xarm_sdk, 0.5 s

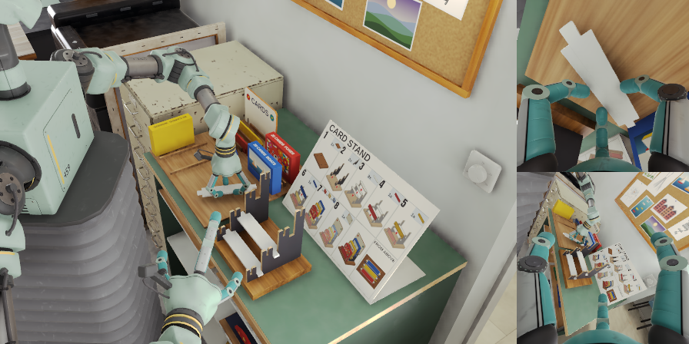R 423 -251 366, 8 99 -11, 97 -5 25, 142, tips 0 -82 147, 71 41 147, -71 41 147. L 412 268 38, 1 -4 -100, -21 98 -4, 44, tips 0 35 135, 23 -15 132, -23 -15 132. Base. Camera 527 -797 1017, -2 76 -64, 100 3 1
right.set_servo_cartesian([422.7, -250.8, 365.7, 113.7, -73.8, 152.7])
right.set_gripper_position(850)
right.move_thumb(0.0, -81.9, 146.7)
right.move_index(70.7, 40.8, 146.7)
right.move_middle(-70.7, 40.8, 146.7)
left.set_servo_cartesian([411.9, 267.5, 38.0, -177.8, 0.0, -167.9])
left.set_gripper_position(264)
left.move_thumb(0.0, 35.1, 134.9)
left.move_index(22.8, -15.5, 131.5)
left.move_middle(-22.8, -15.4, 131.6)
base.move(0.0, 0.0, 0.0)

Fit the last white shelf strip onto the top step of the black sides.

right.set_servo_cartesian([422.7, -250.7, 365.7, 113.6, -73.8, 152.9])
right.move_thumb(0.0, -81.8, 146.7)
right.move_middle(-70.7, 40.8, 146.8)
left.set_servo_cartesian([409.1, 235.0, 128.0, -178.6, -1.8, -142.3])
left.set_gripper_position(175)
left.move_thumb(0.0, 29.1, 132.7)
left.move_index(21.0, -11.9, 130.1)
left.move_middle(-20.9, -12.2, 130.3)
base.move(0.1, 0.1, 0.0)
